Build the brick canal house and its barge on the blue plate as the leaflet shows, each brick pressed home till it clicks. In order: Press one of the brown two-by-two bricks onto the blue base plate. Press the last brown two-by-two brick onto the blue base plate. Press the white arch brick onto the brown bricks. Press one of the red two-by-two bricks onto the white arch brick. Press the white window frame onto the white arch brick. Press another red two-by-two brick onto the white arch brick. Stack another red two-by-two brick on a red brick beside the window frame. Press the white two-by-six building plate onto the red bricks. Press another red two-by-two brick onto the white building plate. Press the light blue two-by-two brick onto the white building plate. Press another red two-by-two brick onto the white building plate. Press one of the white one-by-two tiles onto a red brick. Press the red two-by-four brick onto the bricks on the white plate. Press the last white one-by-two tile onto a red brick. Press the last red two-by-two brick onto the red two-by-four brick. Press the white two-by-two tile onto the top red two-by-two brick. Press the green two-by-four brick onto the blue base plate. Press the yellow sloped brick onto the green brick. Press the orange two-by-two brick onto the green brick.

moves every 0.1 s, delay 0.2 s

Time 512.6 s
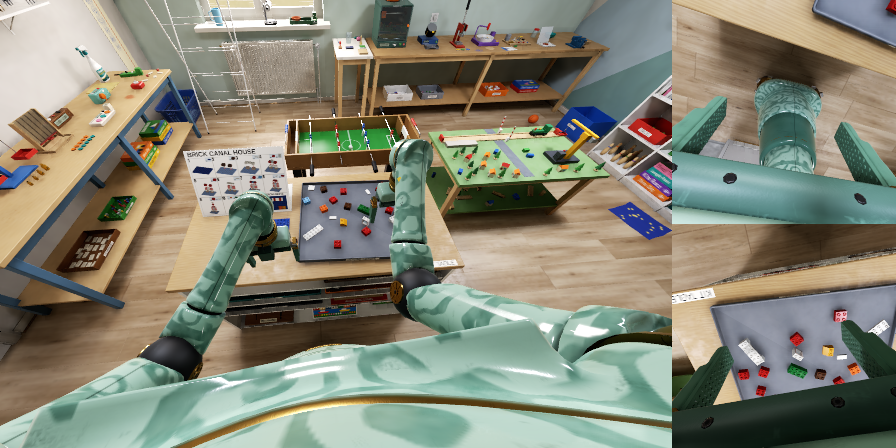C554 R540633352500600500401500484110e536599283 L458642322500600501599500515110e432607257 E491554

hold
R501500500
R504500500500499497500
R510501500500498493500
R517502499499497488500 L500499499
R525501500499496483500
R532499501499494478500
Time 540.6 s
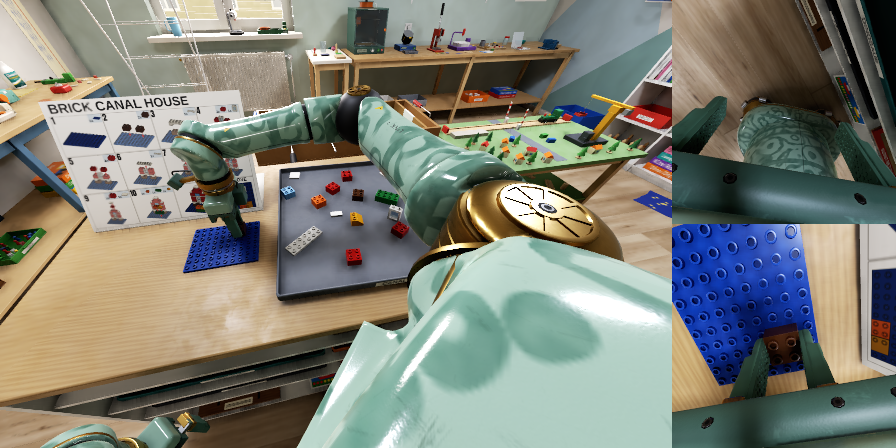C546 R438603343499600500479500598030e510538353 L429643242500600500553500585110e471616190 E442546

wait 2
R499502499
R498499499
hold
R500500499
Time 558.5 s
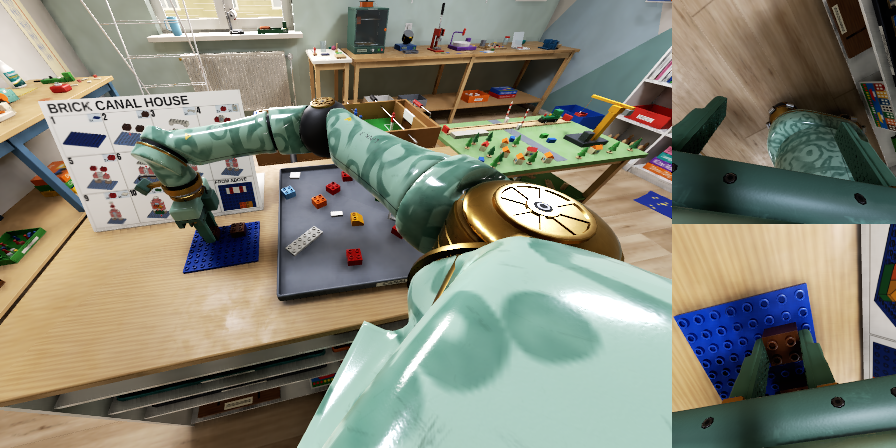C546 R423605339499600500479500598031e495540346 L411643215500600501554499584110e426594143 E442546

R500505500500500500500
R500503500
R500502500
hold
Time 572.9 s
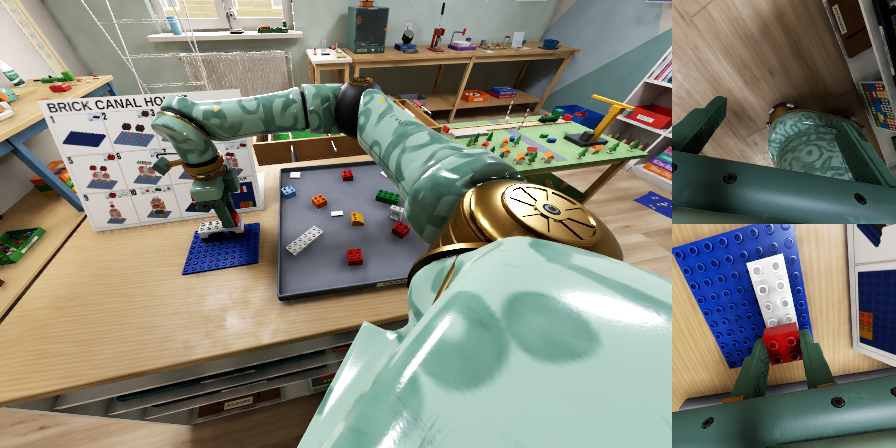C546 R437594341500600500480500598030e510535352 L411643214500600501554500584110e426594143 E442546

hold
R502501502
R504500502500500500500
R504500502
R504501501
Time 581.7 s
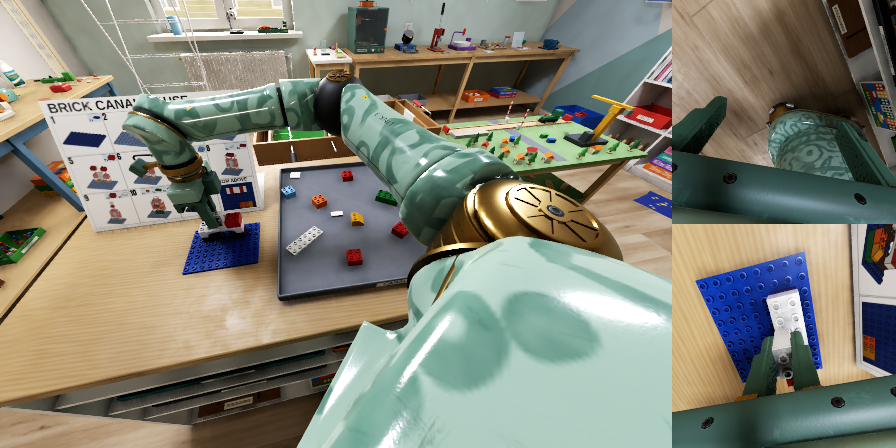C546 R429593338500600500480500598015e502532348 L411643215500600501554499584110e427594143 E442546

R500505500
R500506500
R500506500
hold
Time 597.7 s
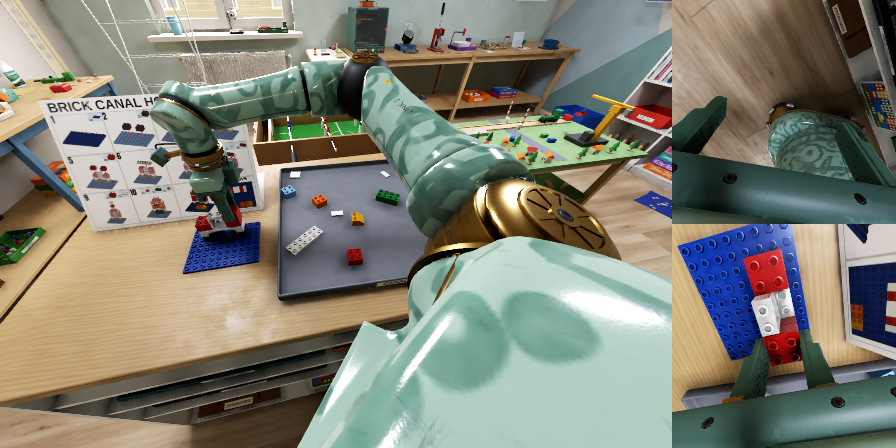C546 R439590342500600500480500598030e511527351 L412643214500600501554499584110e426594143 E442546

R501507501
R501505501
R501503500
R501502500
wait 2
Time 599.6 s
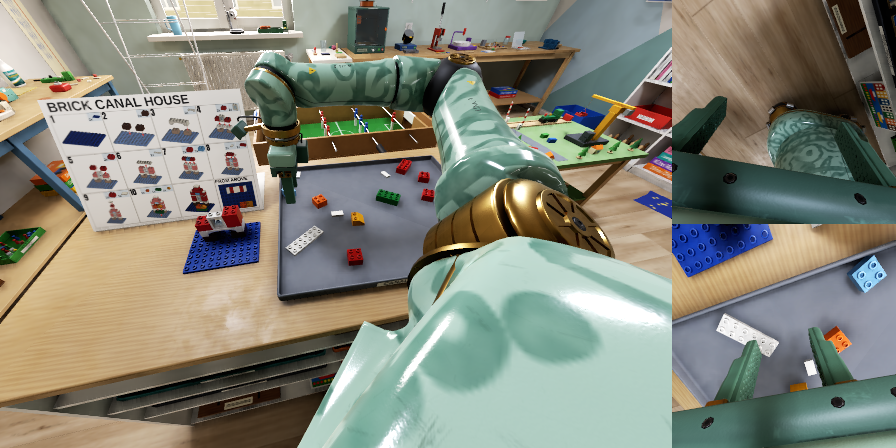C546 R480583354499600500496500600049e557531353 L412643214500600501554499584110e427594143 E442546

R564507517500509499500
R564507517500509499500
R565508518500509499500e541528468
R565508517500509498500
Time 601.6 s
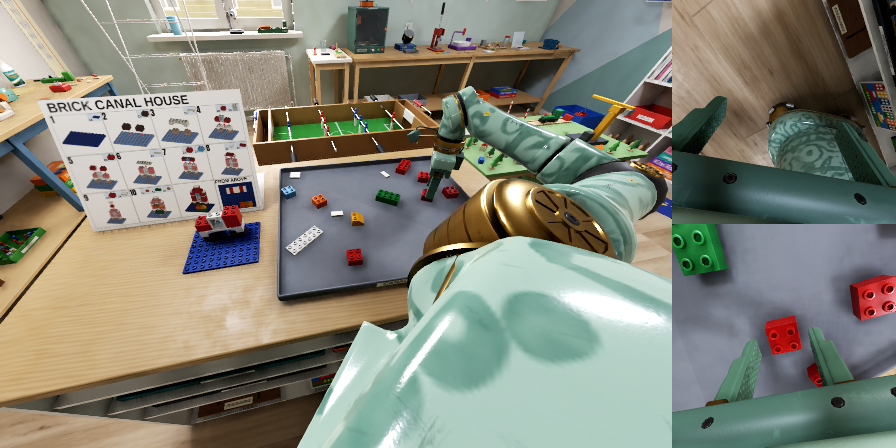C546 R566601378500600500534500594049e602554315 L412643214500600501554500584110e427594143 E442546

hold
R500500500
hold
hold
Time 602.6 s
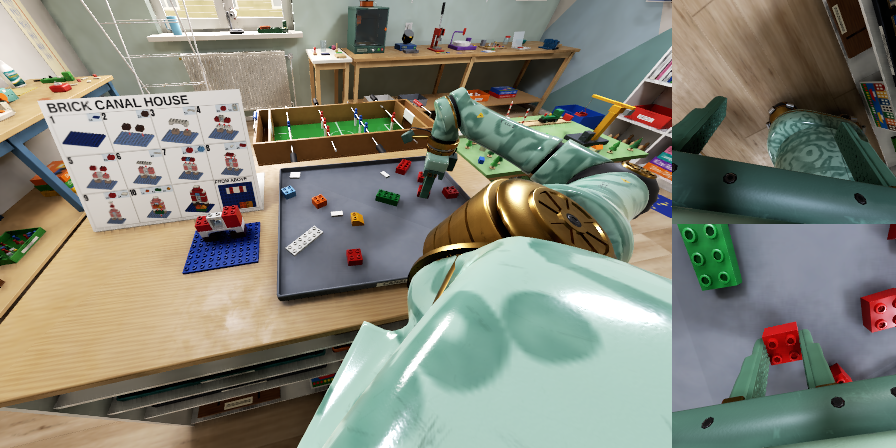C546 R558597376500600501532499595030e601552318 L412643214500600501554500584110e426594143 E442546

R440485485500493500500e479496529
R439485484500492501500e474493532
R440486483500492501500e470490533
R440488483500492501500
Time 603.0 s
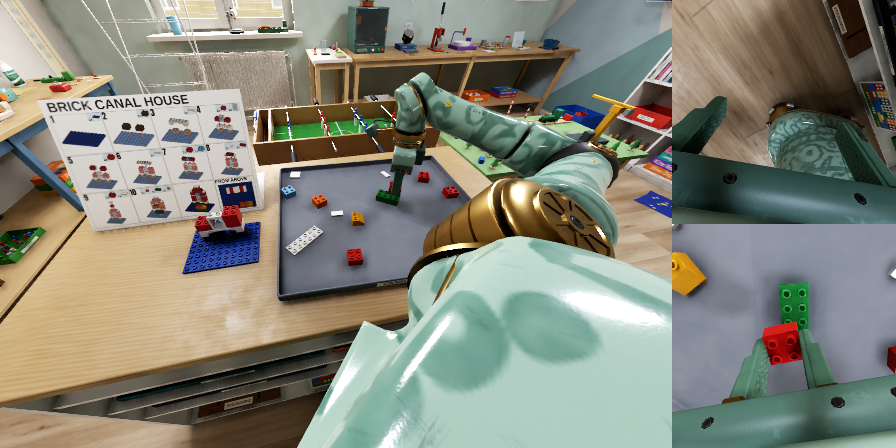C546 R532591369501600500523499597030e593549330 L411643214500600501554500584110e427594143 E442546

R439489484500493500500
R439488484499493500500
R438488484500492501500
R439489484500492502500
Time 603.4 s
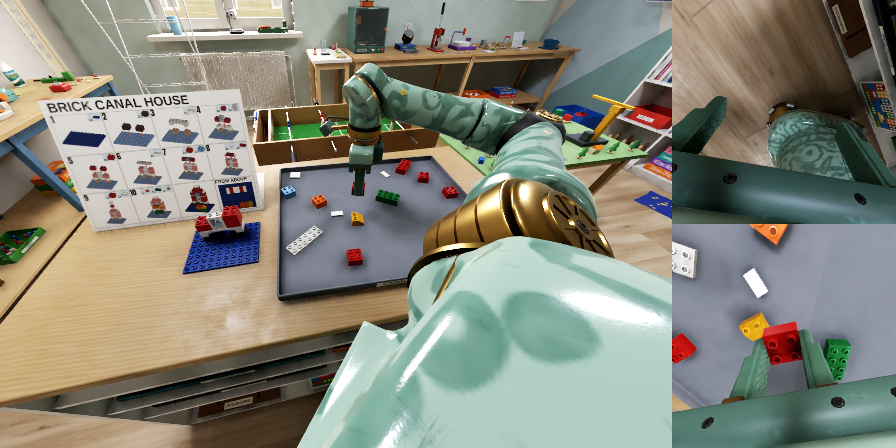C546 R507586362502600500512500599030e576541344 L412643214500600501554500584110e427594143 E442546

R439490484500493501500
R439490484500493501500
R438490484500493501500e442476511
R438490484500492501500
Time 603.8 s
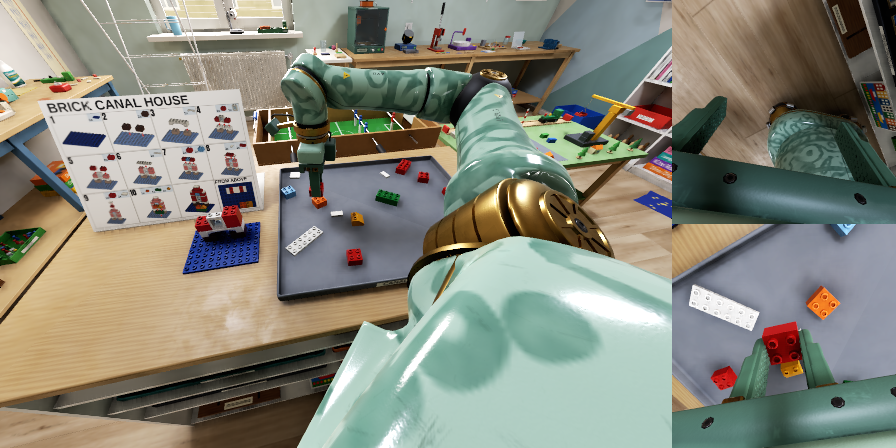C546 R481582355501600500501500600030e554530353 L412643214500600501554500584110e427594143 E442546

R438490484500492501500
R438492483500493501500
R438492484500493502500
R438492484501493502500
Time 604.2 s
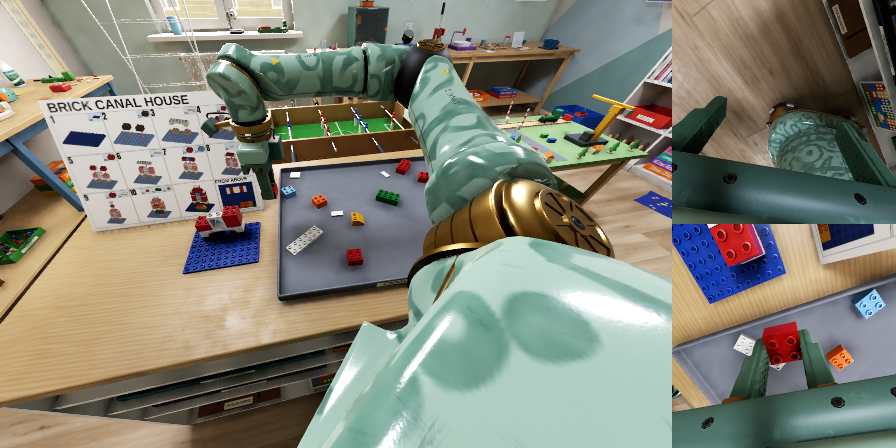C546 R455579348502600500490500600030e527522354 L412643214500600501554500584110e427594143 E442546

R439494484501493501500
R441499485500495501500
R447507486500497501500
R468521492
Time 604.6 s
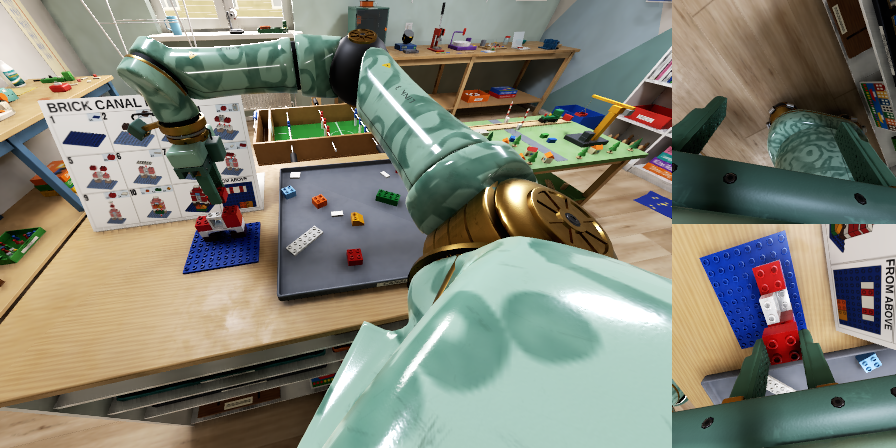C546 R433577342502600500482500598030e508520349 L412643214500600501554500584110e427594143 E442546

R488532498
R500527502
R503516502
hold
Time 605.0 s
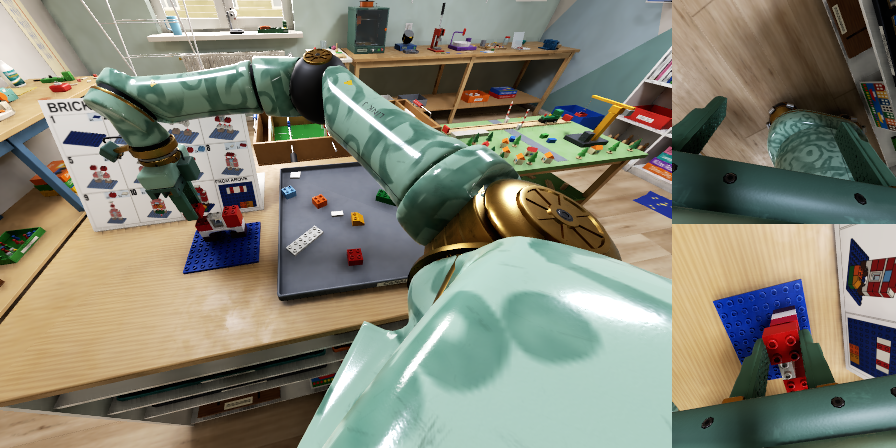C546 R422587338501600500480500598030e494525343 L412643214500600501554500584110e427594143 E442546

hold
R501500501
hold
hold
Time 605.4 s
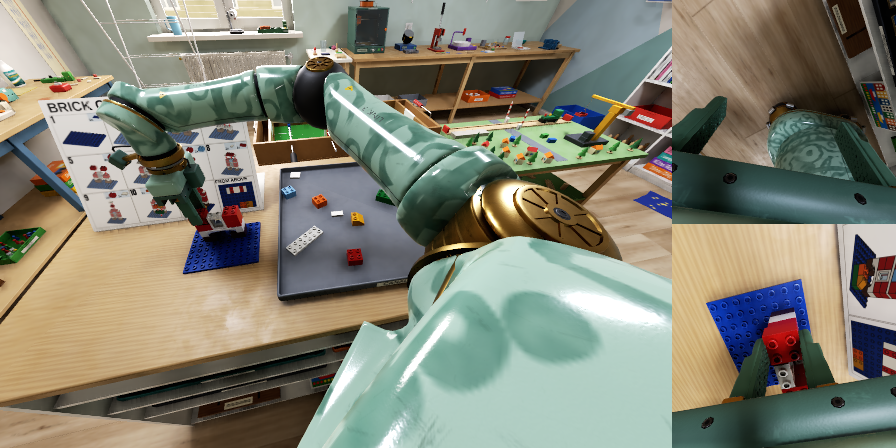C546 R422589339500600500480500598030e495527344 L412643214500600501554499584110e427594143 E442546

hold
R501500500
hold
R501500501
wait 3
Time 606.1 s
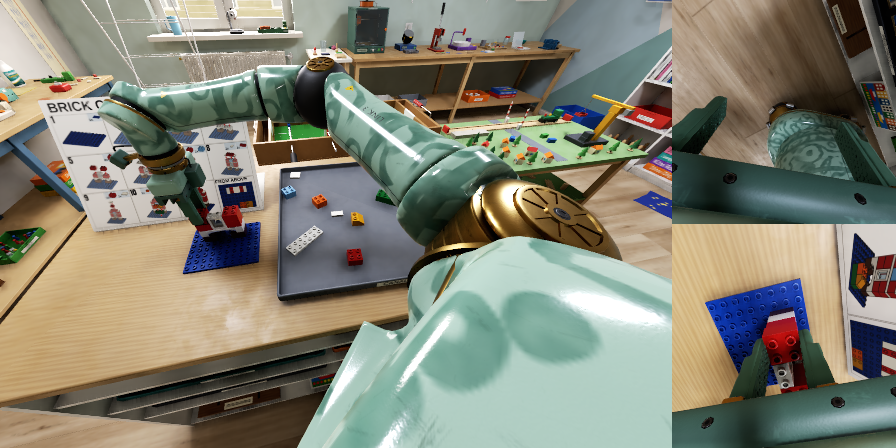C546 R422589339500600500480500598030e495527344 L412643214500600501554499584110e427594143 E442546

R502501500500500502500
R504502501500500503500
R505502501
R504503500
R502503501
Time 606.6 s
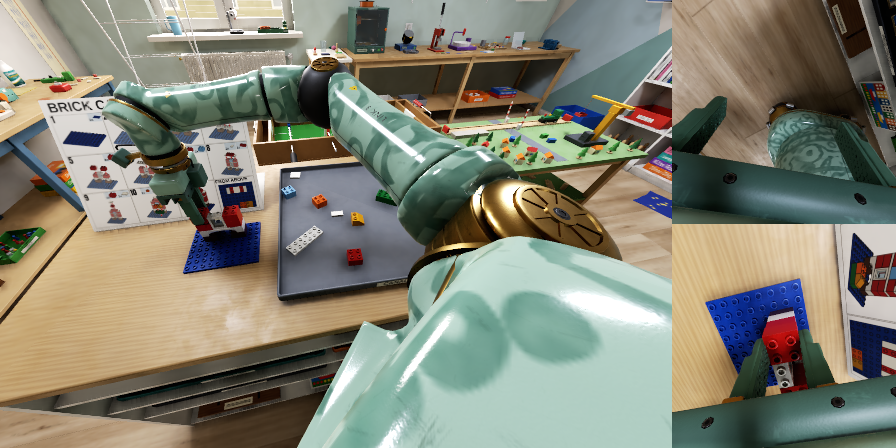C546 R423589339498600500480500598030e497527346 L411643214500600501554499584110e427594143 E442546

R501504501
R500506501
R500509500
R501511500
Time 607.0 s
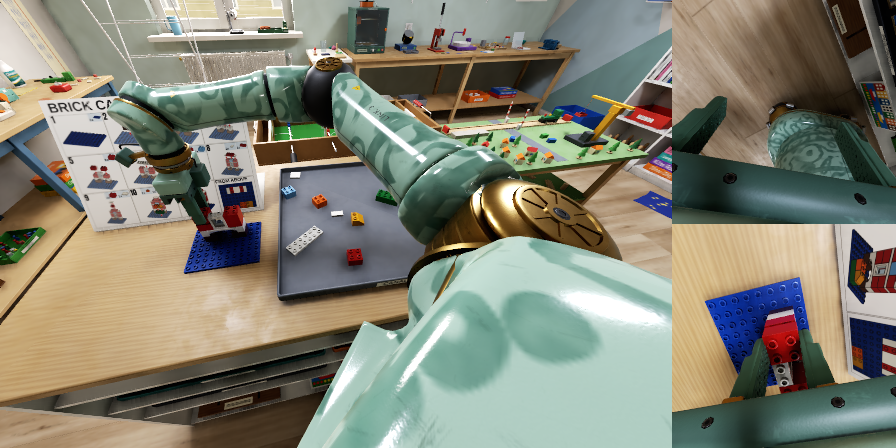C546 R424589340498600499480500598030e497527346 L411643215500600501554499584110e426594143 E442546

R501513501
hold
hold
R501510501
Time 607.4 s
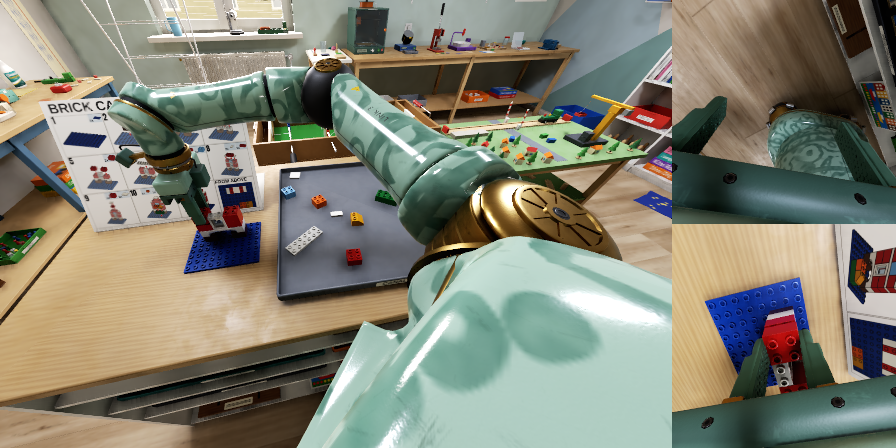C546 R423589340497600499480500598030e497528346 L411643215500600501554499584110e426594144 E442546

R501508500
R501507500
hold
hold
R500503500
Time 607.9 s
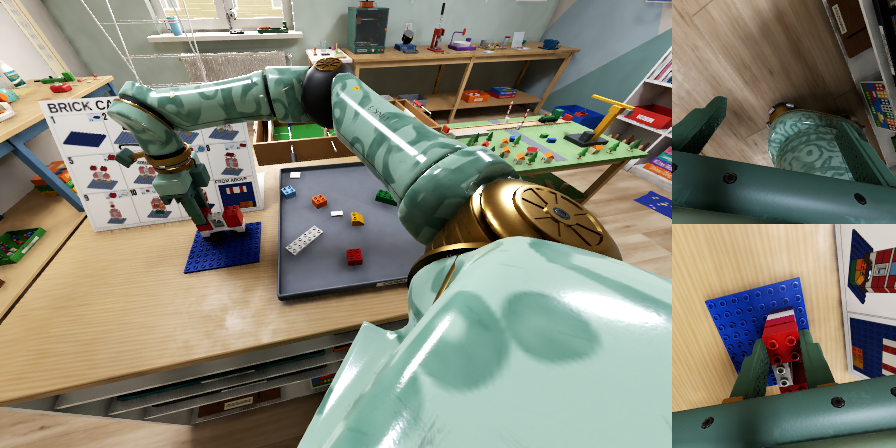C546 R424589340498600500480500598030e498527346 L412643215500600501554499584110e426594143 E442546

R500499500
R500497500
hold
R501499500
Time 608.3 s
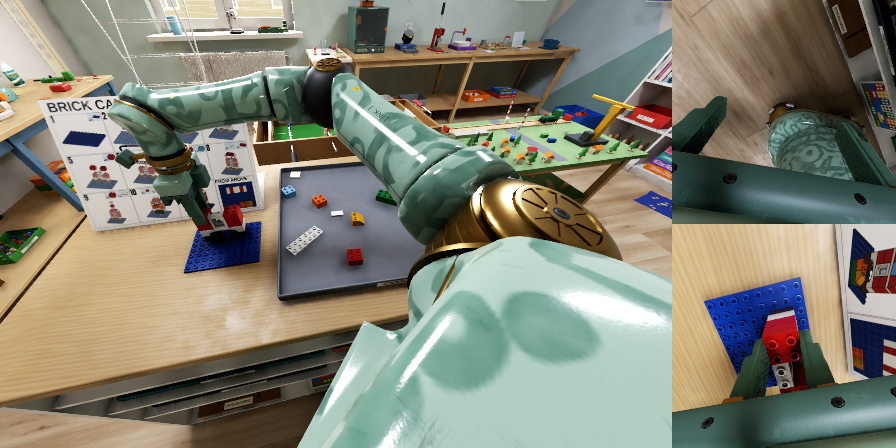C546 R424590339498600500480500598030e498527346 L412643214500600501554499584110e427594143 E442546

R502501501
R502501500
R501500498
R500503498
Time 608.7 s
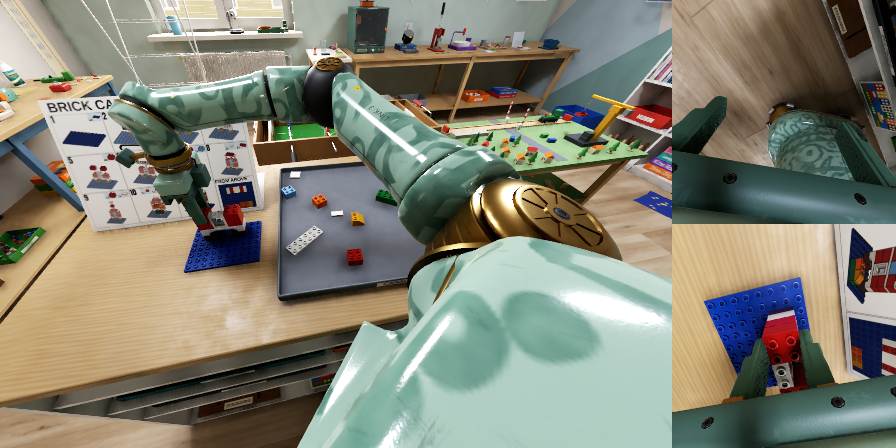C546 R424590340498600500480500598030e498528346 L412643214500600501554500584110e427594143 E442546

R500505500
R500508501
R500510501
hold
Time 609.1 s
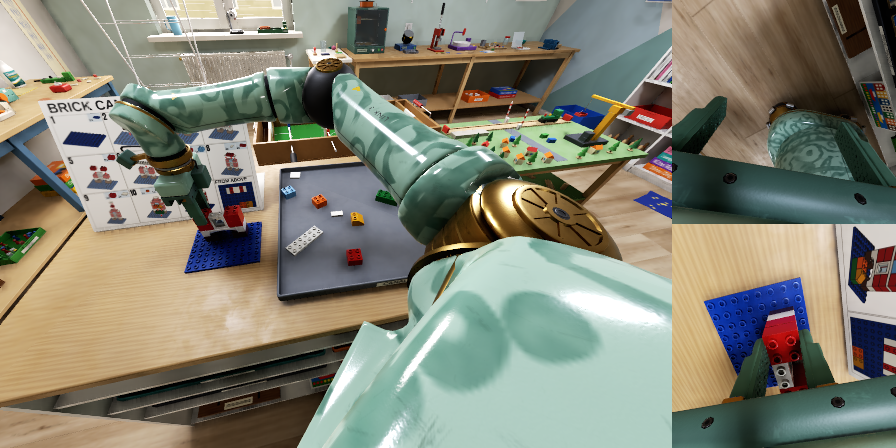C546 R424590340497600500480500598030e498528346 L411643215500600501554499584110e426594143 E442546

hold
R500506501
R500503501
hold
R500502500
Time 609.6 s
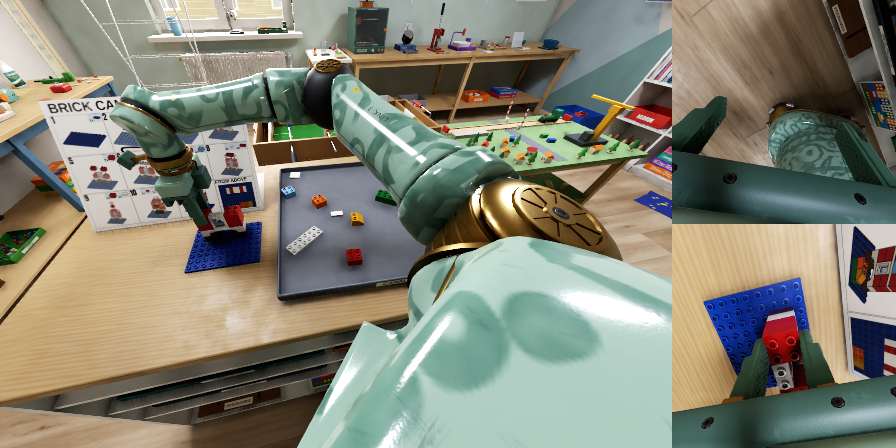C546 R424590340498600500480500598030e498528346 L412643215500600501554499584110e426594143 E442546

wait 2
R501502500500500500513
hold
R500501500
hold
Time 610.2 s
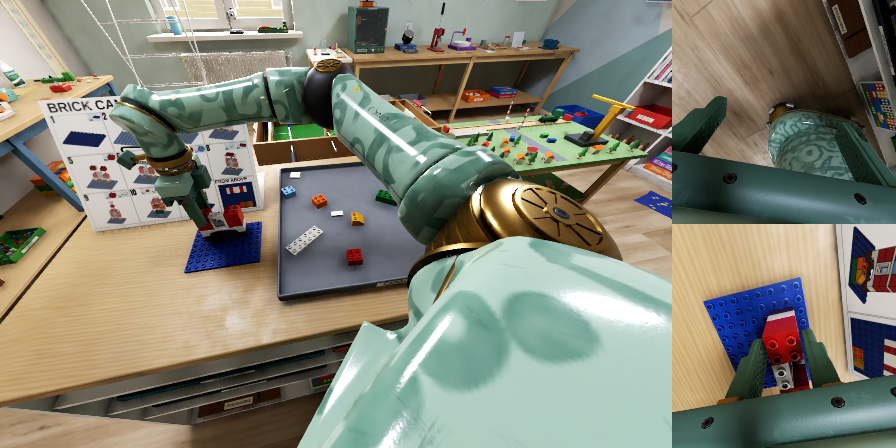C546 R424591339498600500480500598043e498528346 L412643214500600501554499584110e427594143 E442546

R500490500
R501474500
R514468499500496501500
R537475497500490500500
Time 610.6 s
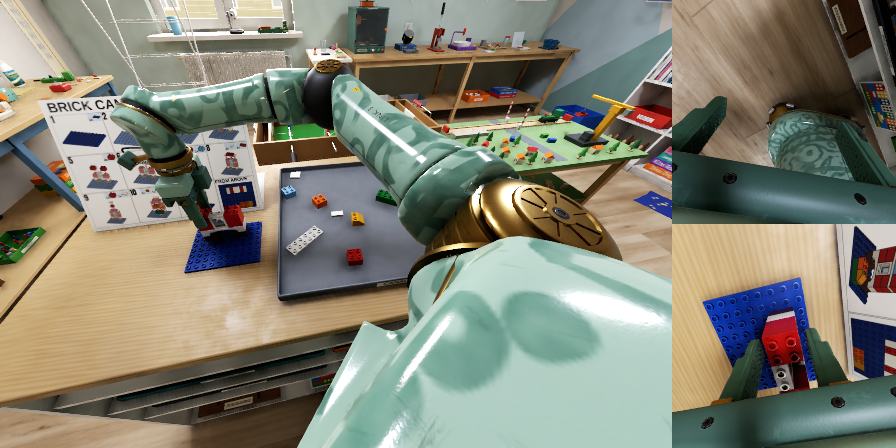C546 R424588340498600500480500598043e498526346 L412643214500600501554500584110e427594143 E442546

R556490497500484499506
R563503497500480499500
R564513497500479498500
R563519497500479498500
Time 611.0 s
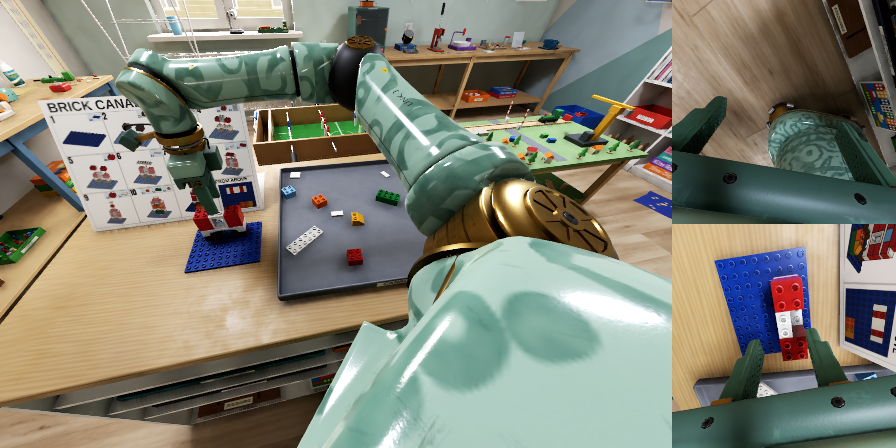C546 R440580339497600500464499593049e517522352 L412643214500600501554499584110e427594143 E442546

R562523497500478498500
R560528497500478498500
R551530497500481498500
R538531497500486498500
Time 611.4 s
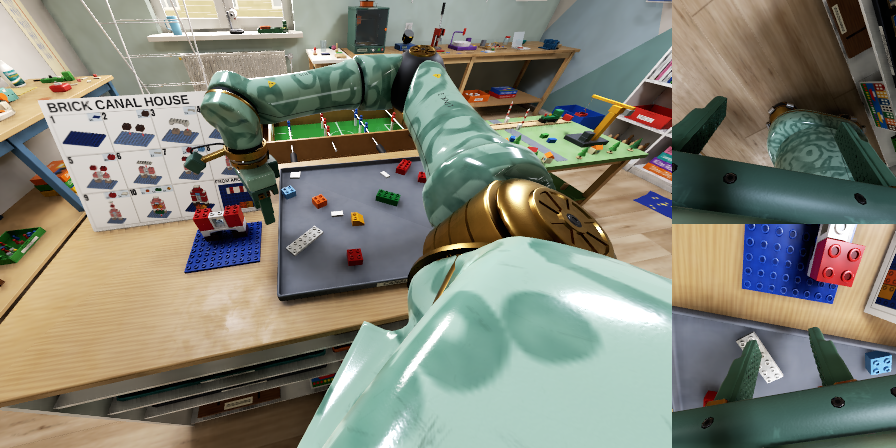C546 R463587338498600500440499580049e535526355 L412643214500600501554499584110e427594143 E442546

R523524498499493499500
R510512499
hold
hold
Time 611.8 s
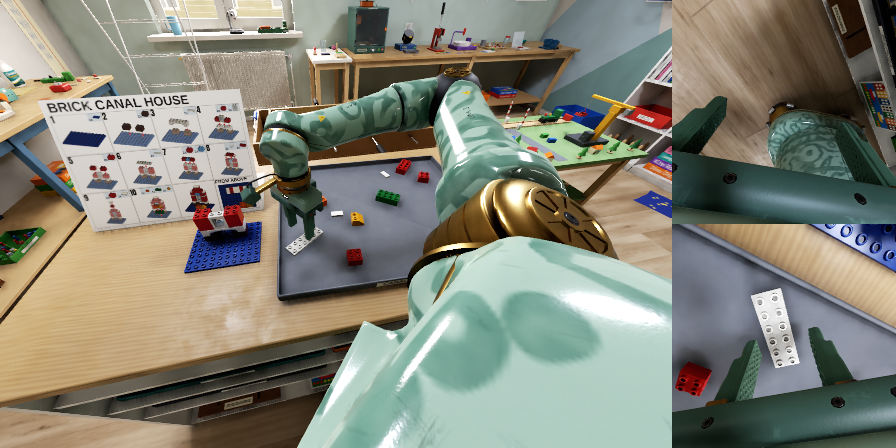C546 R480599337500600500425500566049e551533354 L412643214500600501554499584110e427594143 E442546

hold
hold
R501506498501499500500
R502513496
R502515497
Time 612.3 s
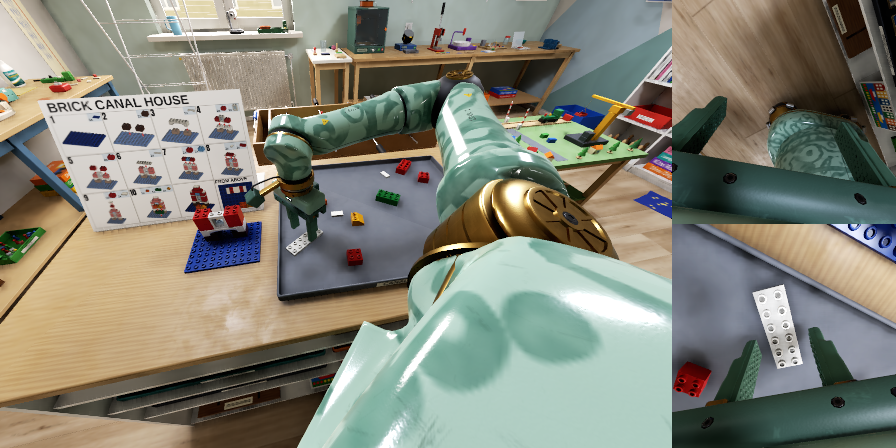C546 R480600337500600500425500566049e550533355 L412643214500600501554500584110e427594143 E442546

R501513499
R501508500
R501504500
hold
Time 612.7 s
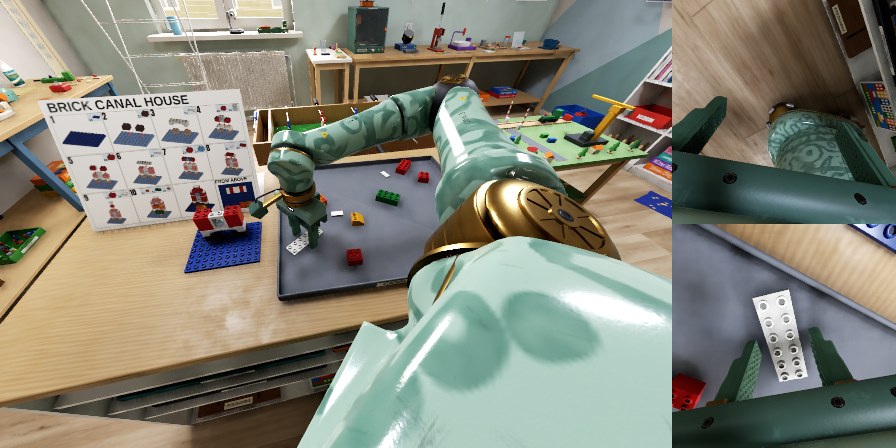C546 R481606336500600500424500565049e549535355 L412643214500600501554500584110e427594143 E442546

R500500500500500500470
hold
hold
hold
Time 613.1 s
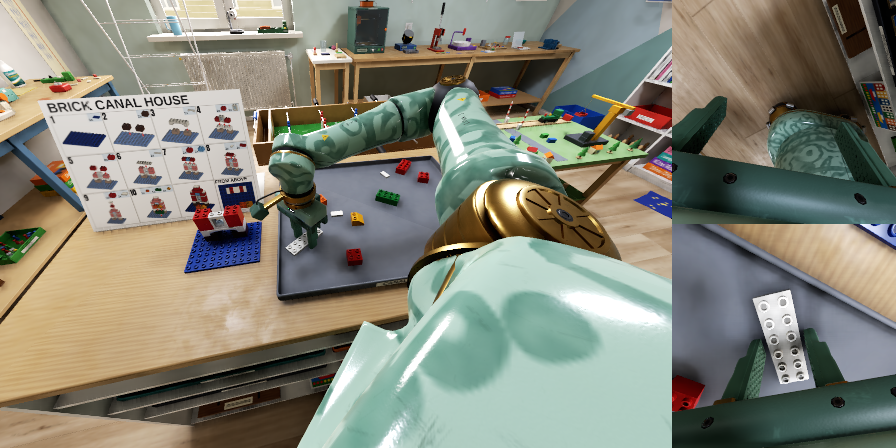C546 R481606336500600500424500565031e549535355 L412643214500600501554499584110e426594143 E442546

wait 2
R501485499
R498469500500501500500e501488499
R484462501500506500500e488481501
R467464503499511499500e470481503
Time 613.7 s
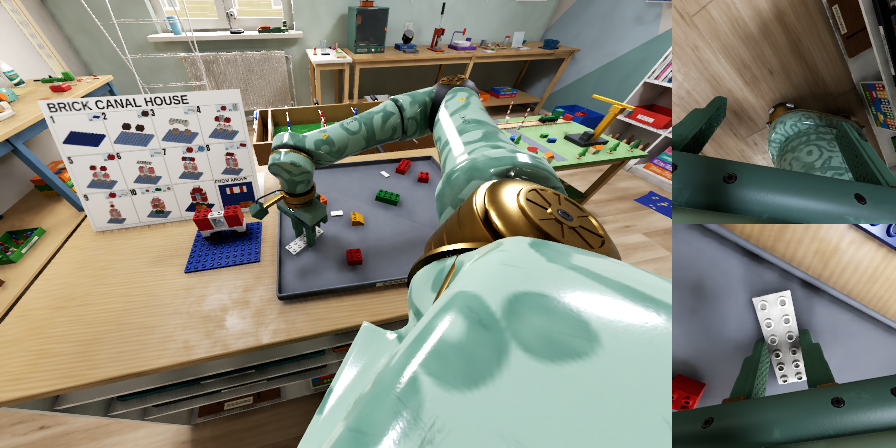C546 R481602336500600500424500566031e550533354 L412643214500600501554500584110e427594143 E442546

R454470504499517499500e456482502
R448475505500521500500
R445478505501523501500
R444481505501523501500
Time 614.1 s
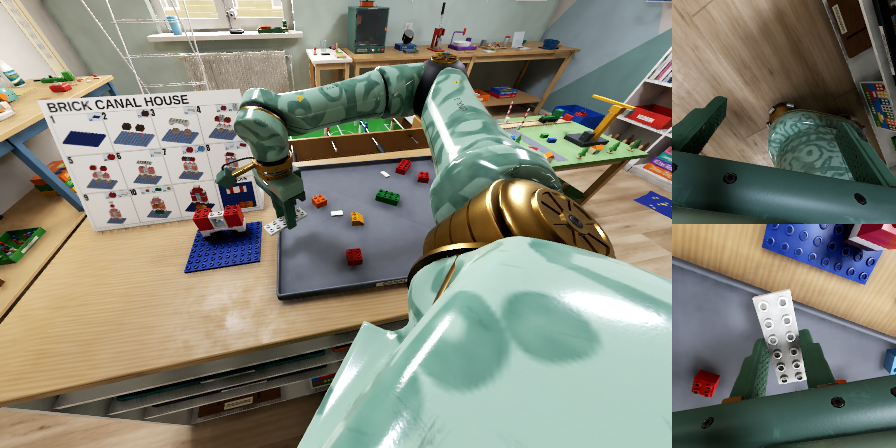C546 R466588338501600499438501579031e534525355 L412643214500600501554500584110e427594143 E442546

R443486506501523501500
R444491506501522501500
R456503505501516501500
R471513503501509501500
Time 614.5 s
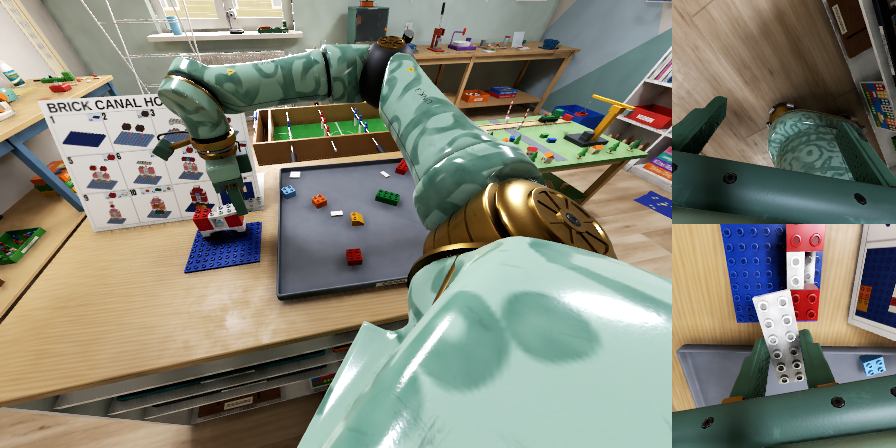C546 R442581340501600500468501595031e511522350 L412643214500600501554500584110e427594143 E442546

R486515502501504501500
R496511501
R501506501
R502503501500500501500
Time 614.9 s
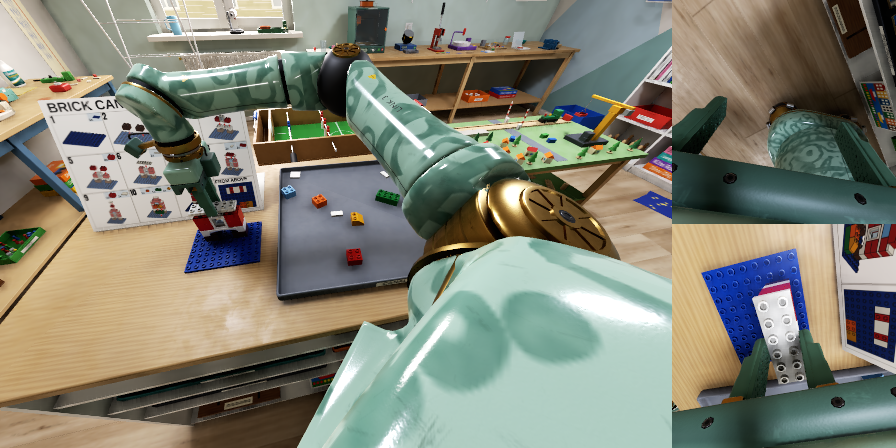C546 R431585341501600500480500598031e503525348 L412643214500600501554500584110e427594143 E442546

hold
hold
R502502501
R503501502500499500500
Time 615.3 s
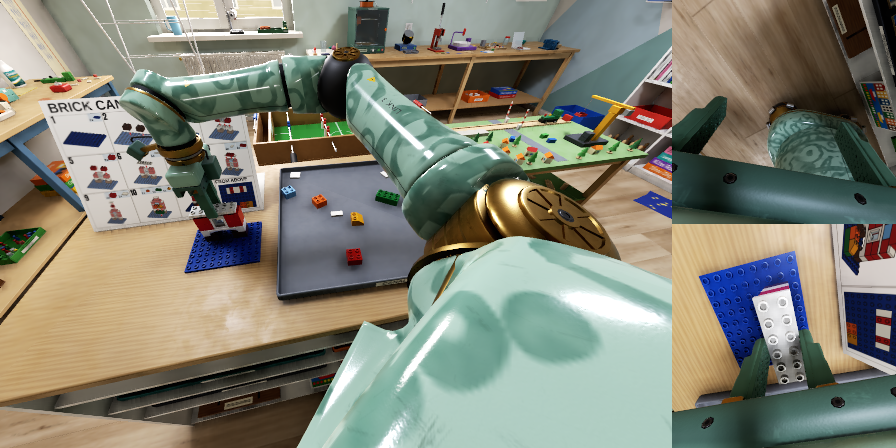C546 R431586341500600500480500598031e504525348 L412643214500600501554499584110e427594143 E442546

R505501502
hold
R502502501
R500502501
R500505501
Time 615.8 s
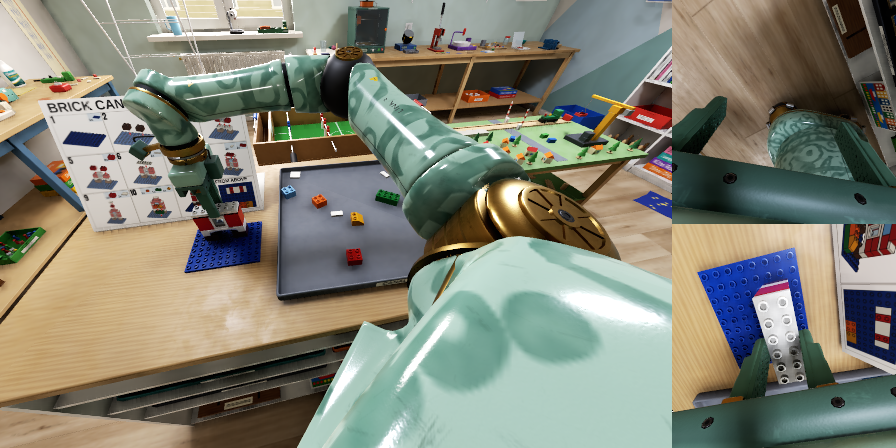C546 R432586341500600500479500598031e505525349 L412643214500600501554499584110e427594143 E442546

R501508500
R501511500
R501512500
R501508500
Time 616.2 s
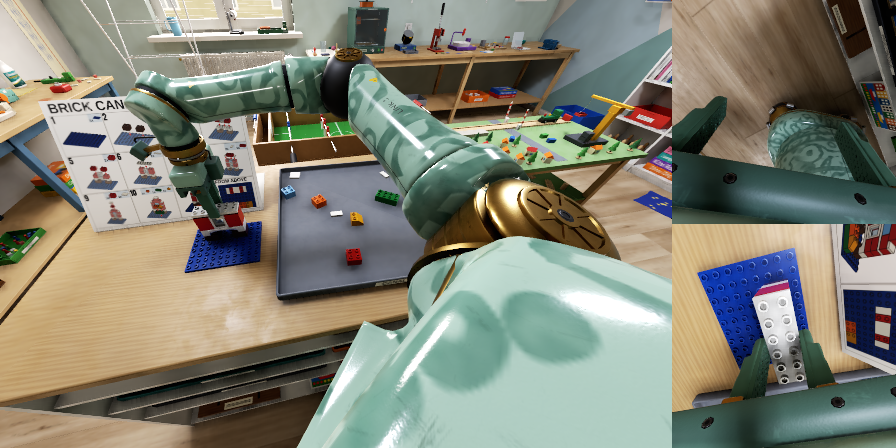C546 R432586342499600501479499598031e504525349 L411643215500600501554499584110e426594144 E442546

R501503500499500499511
R501501500
R501501500500500499500
hold
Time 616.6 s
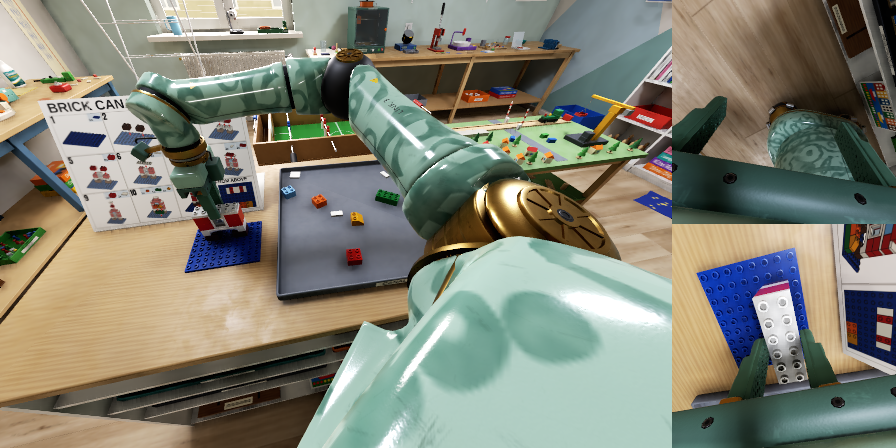C546 R432587341500600500479500598042e505525349 L412643214500600501554499584110e427594143 E442546

R501497500
R500491500
R500485500500500500470
R500488499
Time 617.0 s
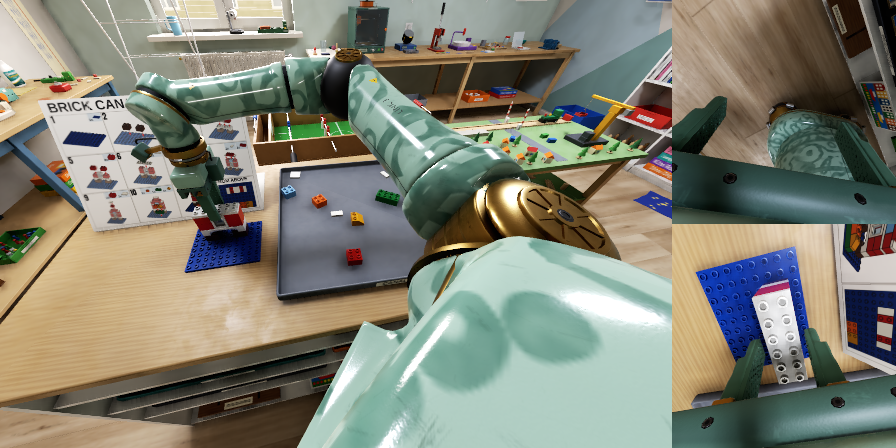C546 R432586341500600500479500598042e505525349 L412643214500600501554500584110e427594143 E442546

R499496499
R499505499
R500511499
R501513500
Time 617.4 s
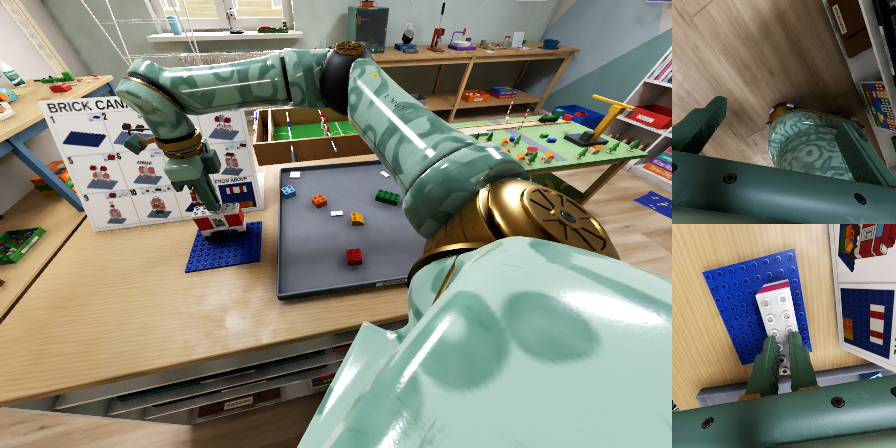C546 R432583341500600500479500598012e504523348 L412643214500600501554500584110e427594143 E442546

R501515500
R501516500
R501515500
R501510500
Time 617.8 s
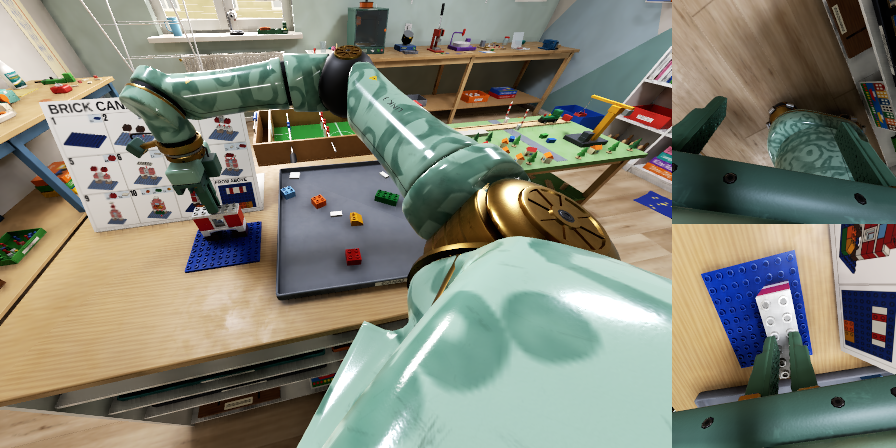C546 R431585342499600501479499598012e504525349 L411643215500600501554499584110e426595144 E442546

R501504500
R501503500
L500499500
hold
hold
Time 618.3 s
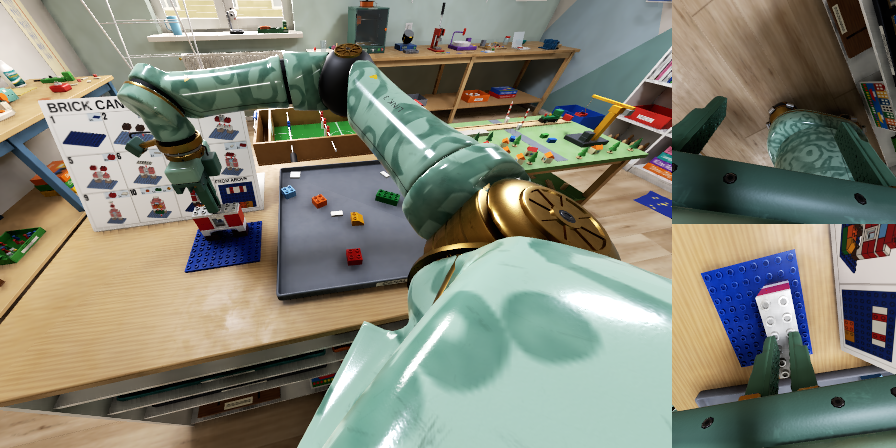C546 R431584341500600501479499598012e504524348 L412643214500600501554499584110e426594143 E442546

R503489501
R509478503499501500500
R527481511500505500500
R547495519500510500538
R556504524499517500500
